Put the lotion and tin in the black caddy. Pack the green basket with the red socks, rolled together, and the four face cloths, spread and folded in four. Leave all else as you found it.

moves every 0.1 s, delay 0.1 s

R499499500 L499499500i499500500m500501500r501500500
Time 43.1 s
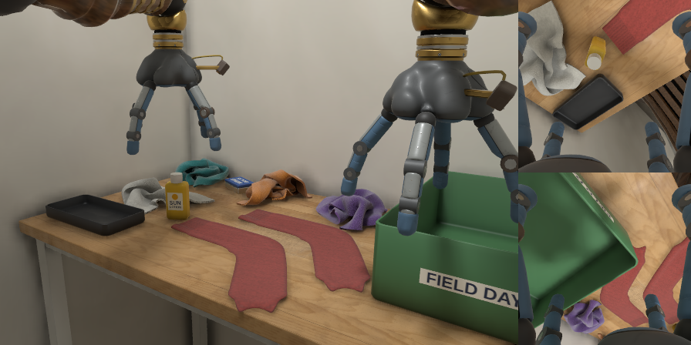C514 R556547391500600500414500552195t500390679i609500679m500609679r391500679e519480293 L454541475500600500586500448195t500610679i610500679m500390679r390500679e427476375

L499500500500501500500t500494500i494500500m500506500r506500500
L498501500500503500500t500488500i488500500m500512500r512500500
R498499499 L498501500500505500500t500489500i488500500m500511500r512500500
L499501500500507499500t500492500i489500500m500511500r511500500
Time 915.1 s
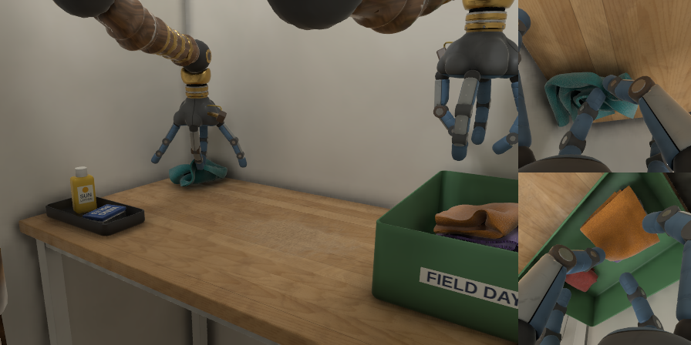C514 R591536436500600500582500443037t500488679i573500679m500544679r409500679e513480367 L459568541501600510490510401003t500511680i616500677m499487679r371500671e427470439

L499489493499503500500
L499489492499503500500
L499490493499502500500
L500491493499502500500
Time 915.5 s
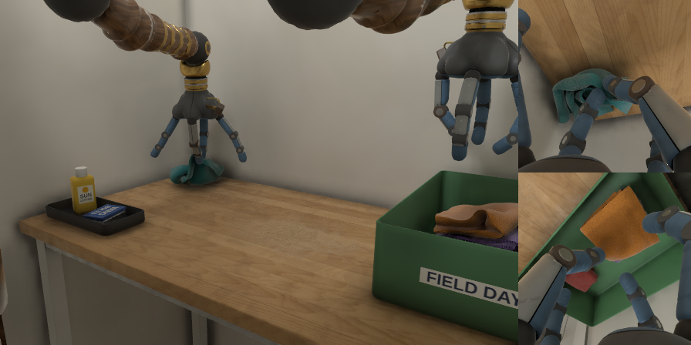C514 R591536436500600500582500443037t500488679i573500679m500544679r409500679e513480367 L459563538501600509486509401003t500511680i616500677m499487679r371500671e426472435

L499493494499502500500
L498495496
L499497498
L499498499499500500500
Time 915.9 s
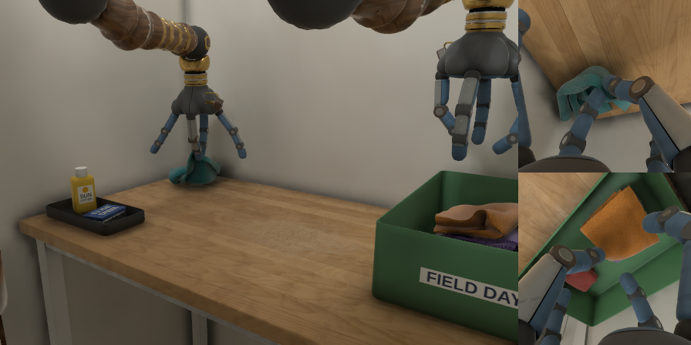C514 R591536436500600500582500443037t500488679i573500679m500544679r409500679e513480367 L459561536501600508484508402003t500511680i616500677m499487679r371500671e425474433

hold
hold
hold
hold
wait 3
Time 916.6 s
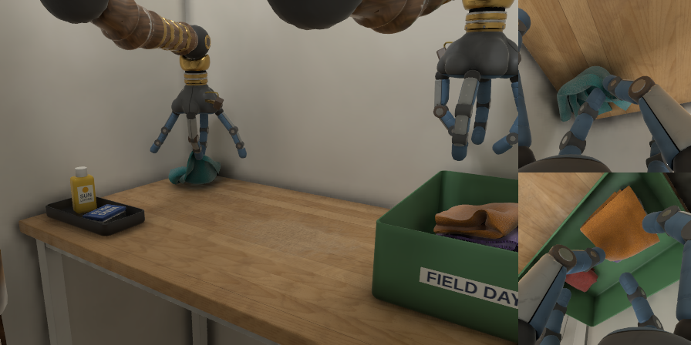C514 R591536436500600500582500443037t500488679i573500679m500544679r409500679e513480367 L459560536501600507484507402003t500511680i616500677m499487679r371500671e425473433

L499497496500501500500
L500493492500503500500
L501490489499504500500
L501487486498504501500
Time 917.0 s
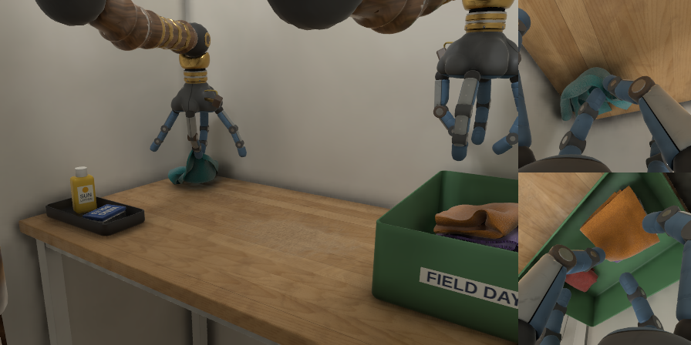C514 R591536436500600500582500443037t500488679i573500679m500544679r409500679e513480367 L460559535501600507482507402003t500511680i616500677m498487679r371500671e424474431

L501485483498505501500
L503484481498506500500
L503483482498506500500
L502484481498506501500
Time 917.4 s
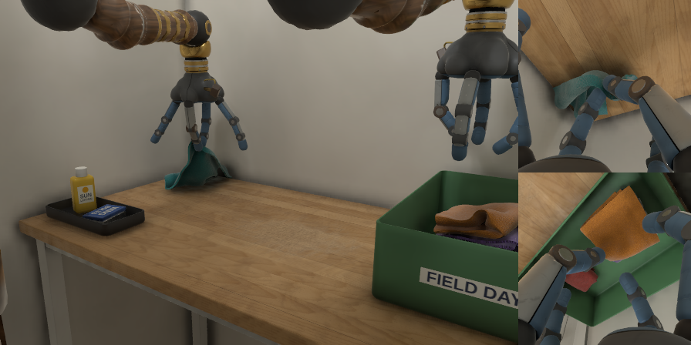C514 R591536436500600500582500443037t500488679i573500679m500544679r409500679e513480367 L461552526501600504473505404003t500511680i616500677m498488679r371500671e422477426

L502484481498506501500
L502485481497506500500e502501493
L503486480497506500500
L504487480498506501500
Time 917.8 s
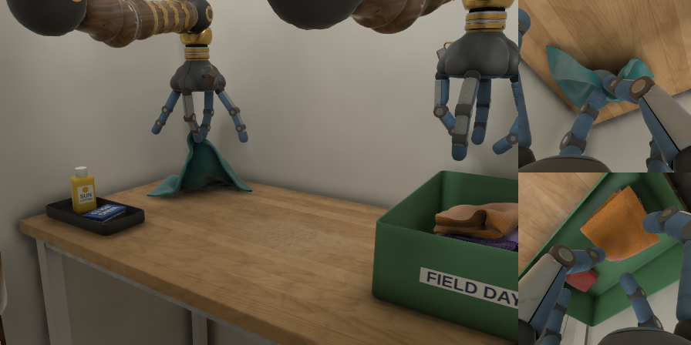C514 R591536436500600500582500443037t500488679i573500679m500544679r409500679e513480368 L463545518501600502464502407003t500511681i616500677m498488679r371500671e420479421

L504488480499507501500
L504489479499507500500
L504491478499507500500
L505492477499507500500
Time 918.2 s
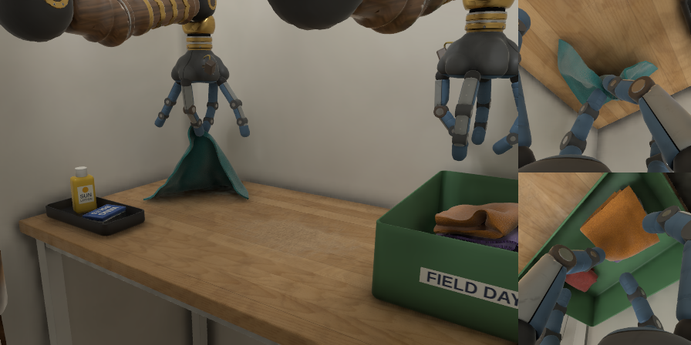C514 R591536436500600500582500443037t500488679i573500679m500544679r409500679e513480368 L465540509500600501454501411003t500511680i616500677m497488679r371500671e416481417

L506492477499507500500
L505493477499507500500
L505493477499507500500
L505493477499507500500
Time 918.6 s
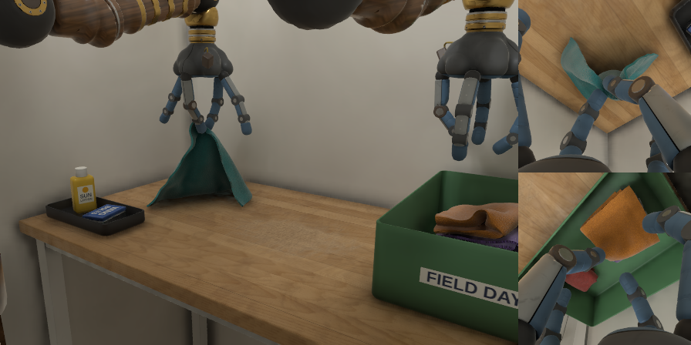C514 R591536436500600500582500443037t500488679i573500679m500544679r409500679e513480368 L468537498500600501445501417003t500511680i616500677m497488679r371500671e411483413

L506492477499507500500
L505493477499507500500
L505493479499506500500
L504494481499506500500
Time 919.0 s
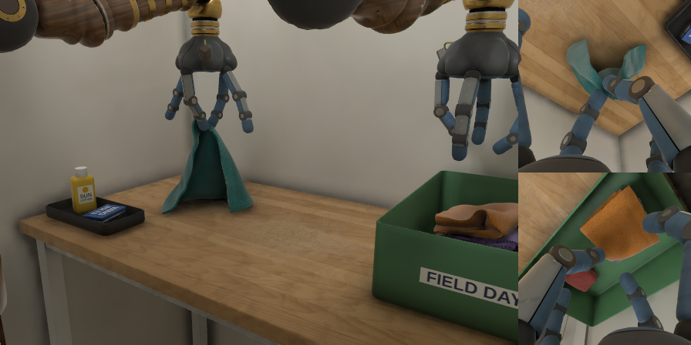C514 R591536436500600500582500443037t500488679i573500679m500544679r409500679e513480368 L471533488500600501436500423003t500511680i616500677m497488679r371500671e406485409

L503495486500504500500
L502497490500503500500
L500498494
hold
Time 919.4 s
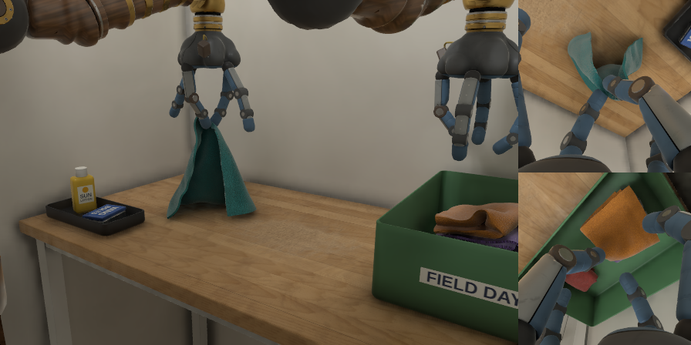C514 R591536436500600500582500443037t500488679i573500679m500544679r409500679e513480368 L473532483499600501432500427003t500511680i616500677m496488679r371500671e404486408

L498499500499500499500
hold
hold
L499500499
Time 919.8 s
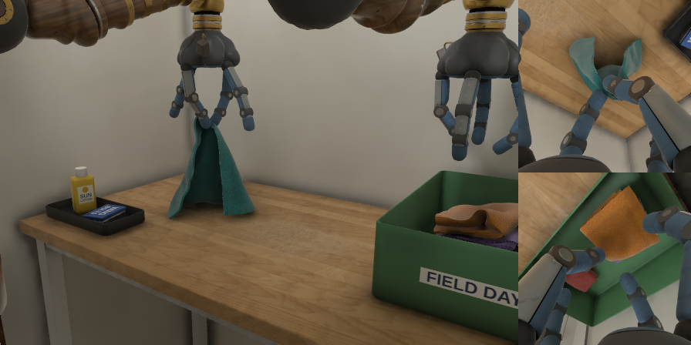C514 R591536436500600500582500443037t500488679i573500679m500544679r409500679e513480368 L473532483500600500432500427003t500511680i616500677m496488679r371500671e404486408

hold
L499497500
R499500500e502494500 L498494500e505493499
Re501489499 L498490500e504489499
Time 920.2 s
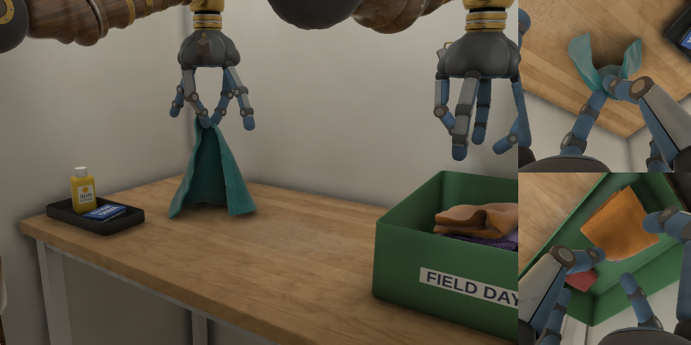C514 R591536436500600500582500443037t500488679i573500679m500544679r409500679e513480368 L473531483500600500432500427003t500511680i616500677m496488679r371500671e404486408

Re500487500 L499487499e503486500
Re500485500 L499485499e503484501
R498499499e500483500 L498483499e503482501
Re500481500 L498482500e503480501
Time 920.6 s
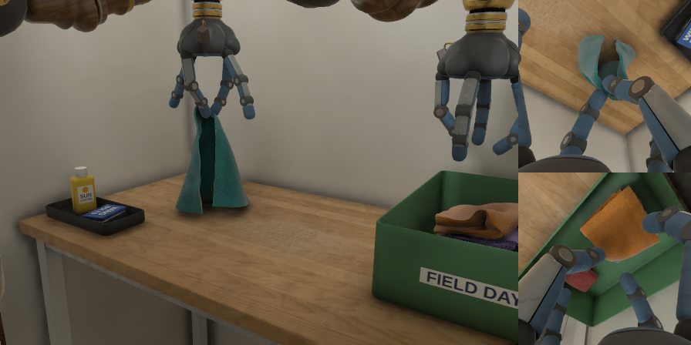C514 R591536436499600500582500443037t500488679i573500679m500544679r409500679e513475367 L473525482500600500432500427003t500511680i616500677m496488679r371500671e404480408

Re500480501 L499481500e503479501
Re501480501 L499480499e503479501
Re501481501 L498481499e503481500
Re501482501 L498482499e503482500
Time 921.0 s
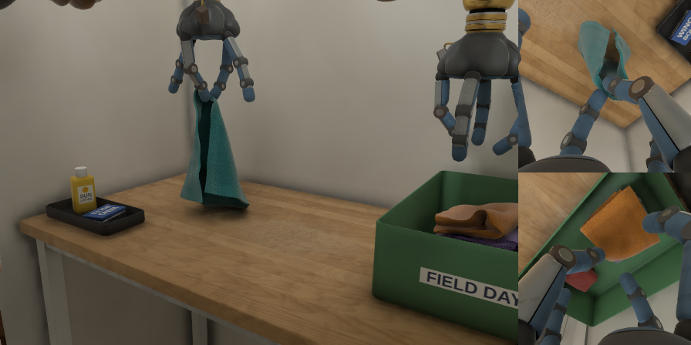C514 R591536436499600500582500443037t500488679i573500679m500544679r409500679e512467367 L473516482500600500432500427003t500511680i616500677m496488679r371500671e404472408

R498498500e501484501 L499484500e504484501
Re501487502 L498487500e504487501
R499498500e502490502 L498490499e503490501
Re502493502 L499493499e503493501
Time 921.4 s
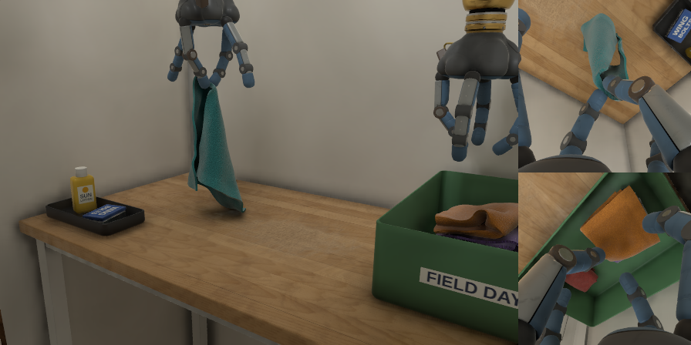C514 R591536436499600500582500443037t500488679i573500679m500544679r409500679e512460367 L473510483500600500432500427003t500511680i616500677m496488679r371500671e404465408

hold
L498499500
hold
hold
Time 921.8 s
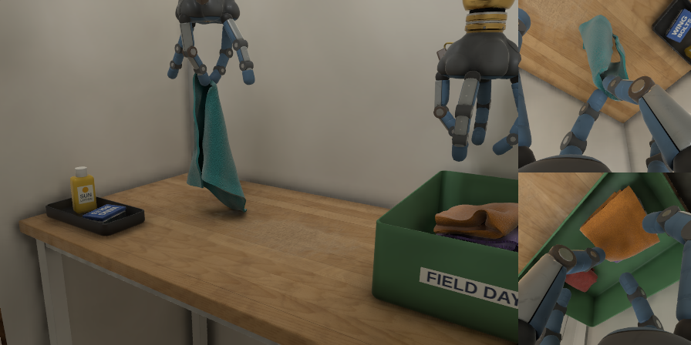C514 R591536436500600500582500443037t500488679i573500679m500544679r409500679e512458367 L473509482500600500432500427003t500511680i616500677m496488679r371500671e404463408

hold
hold
hold
hold
